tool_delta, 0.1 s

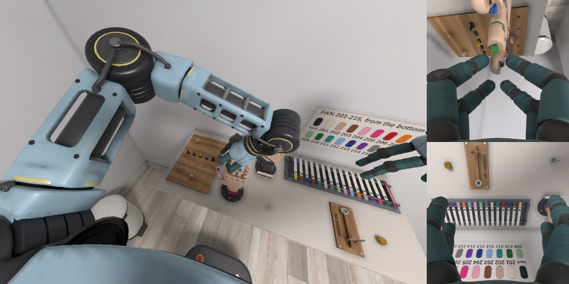R 429 301 160, 0 100 0, -94 0 33, 112, tips 19 -66 131, 19 66 131, -19 66 131, -19 -66 131. L 41 386 272, -42 85 31, -49 8 -87, 18, tips 19 16 128, 19 -18 131, -19 -11 131, -19 11 131. Base. Camera 617, 0 75 66, 100 0 0

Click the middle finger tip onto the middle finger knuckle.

R500500500 L500500500500500500502t500502502i500500500m500492500r500508500 B500500500
